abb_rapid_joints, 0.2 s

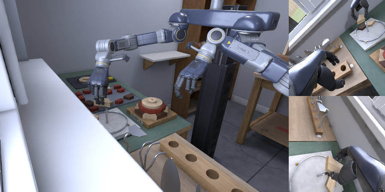R joints 20 80 -79 54 84 -57 -14, 662 -55 167, -1 0 -100, 71 71 -1, 33, tips 15 24 124, 24 72 125, 7 72 125, -10 43 55, -22 42 51. L joints 60 77 -74 130 56 -94 61, 409 189 233, 0 0 -100, -100 0 0, 52, tips 15 -14 124, 24 -80 125, 7 -80 125, -10 -40 66, -22 -39 60. Torso joints 568. Base. Camera 963 642 533, -55 -72 -42, -81 59 4
T_ROB_R: MoveAbsJ [19.7,80.3,-79.0,54.4,84.3,-57.3,-13.9], vmax, fine, tool0;
T_ROB_R: g_MoveTo 33.4;
T_ROB_R: Set_thumb [15.3,23.7,124.2];
T_ROB_R: Set_index [24.5,72.0,125.0];
T_ROB_R: Set_middle [7.3,72.2,125.1];
T_ROB_R: Set_ring [-9.8,43.4,55.4];
T_ROB_R: Set_little [-22.2,42.3,50.6];
T_ROB_L: MoveAbsJ [60.2,77.2,-73.9,130.4,56.2,-94.1,61.2], vmax, fine, tool0;
T_ROB_L: g_MoveTo 51.5;
T_ROB_L: Set_thumb [15.2,-13.6,124.2];
T_ROB_L: Set_index [23.7,-79.8,125.2];
T_ROB_L: Set_middle [6.5,-80.4,125.1];
T_ROB_L: Set_ring [-10.1,-40.1,66.4];
T_ROB_L: Set_little [-21.6,-39.1,59.7];
Set_torso [568.1];
Set_base [0.0,0.0,0.0];

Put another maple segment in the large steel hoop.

T_ROB_R: MoveAbsJ [11.5,79.7,-76.6,43.2,85.9,-56.4,-21.6], vmax, fine, tool0;
T_ROB_R: g_MoveTo 19.0;
T_ROB_R: Set_thumb [20.6,64.8,106.1];
T_ROB_R: Set_index [21.7,48.8,118.1];
T_ROB_R: Set_middle [5.4,49.6,116.1];
T_ROB_R: Set_ring [-9.9,43.7,55.3];
T_ROB_R: Set_little [-21.9,42.3,50.5];
T_ROB_L: g_MoveTo 51.4;
T_ROB_L: Set_thumb [15.2,-14.1,124.3];
T_ROB_L: Set_index [23.7,-80.0,125.2];
T_ROB_L: Set_middle [6.5,-79.9,125.0];
T_ROB_L: Set_ring [-10.1,-40.9,65.9];
T_ROB_L: Set_little [-21.1,-39.1,60.4];
Set_base [0.1,-0.1,0.0];
